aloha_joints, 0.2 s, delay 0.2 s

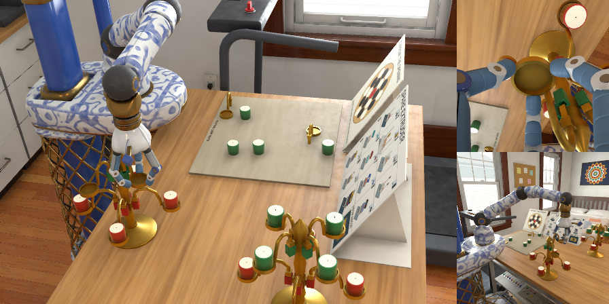R joints 32 56 -65 70 49 82 101, 309 -502 235, 0 0 -100, -98 20 0, 41, tips 0 -28 146, 25 14 146, -24 15 146. Torso joints 575. Base. Camera 833 -1457 1050, -24 78 -58, 97 25 -6
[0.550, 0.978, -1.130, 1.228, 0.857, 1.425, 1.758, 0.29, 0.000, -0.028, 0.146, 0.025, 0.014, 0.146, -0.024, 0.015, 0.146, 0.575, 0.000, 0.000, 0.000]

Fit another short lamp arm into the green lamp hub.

[0.548, 0.987, -1.126, 1.245, 0.857, 1.411, 1.758, 0.18, 0.000, -0.013, 0.140, 0.006, 0.002, 0.137, -0.007, 0.003, 0.137, 0.575, 0.000, 0.000, 0.000]
